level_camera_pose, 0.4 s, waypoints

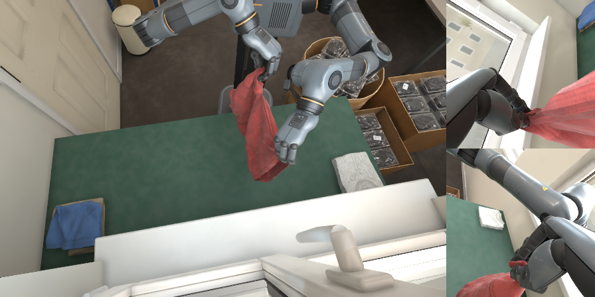R 130 545 470, 2 99 -16, 84 -10 -53, 0, tips 16 32 122, 23 46 124, 6 47 124, -13 48 121. L 176 592 218, 8 90 -43, 68 26 69, 0, tips 15 -38 124, 24 -51 125, 6 -47 125, -13 -48 121. Base. Camera 974, 1 93 38, 100 -1 0
R532636368502599484584490447000t500500500i500500500m500500500r500500500 L544648304508590457568526569000t500500500i500500500m500500500r500500500 B500500500

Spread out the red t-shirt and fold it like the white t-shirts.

R531635367502599484584490447000t505531486i499481489m500490494r500500501 L543647304508590456568527569000t507461479i498524488m500511493
